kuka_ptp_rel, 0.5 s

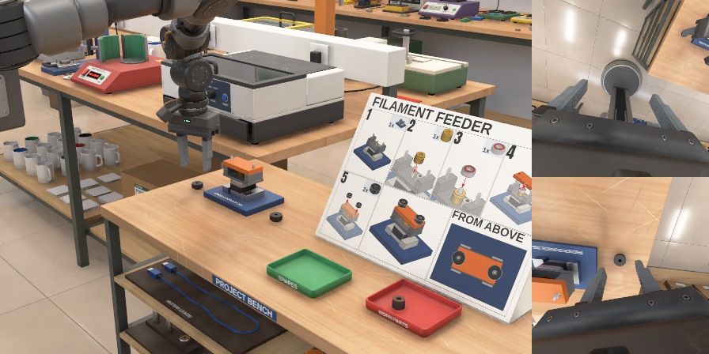R joints 99 11 -127 89 -55 9 -26, 546 -138 63, 0 0 -100, -25 97 0, 51. L joints 127 18 -96 129 -71 31 -156, 374 105 333, 0 0 -100, 0 -100 0, 110. Torso joints 790. Base. Camera -421 -1260 596, 68 64 -36, 68 -73 -1

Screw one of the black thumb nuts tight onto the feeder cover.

R: PTP_REL {A1 -1.49, A2 -0.30, A3 -0.37, A4 -1.33, A5 0.70, A6 -0.54, A7 -1.12}
L: PTP_REL {A1 -0.02, A2 0.06, A3 -0.04, A4 -0.04, A5 -0.02, A6 0.00, A7 -0.11}
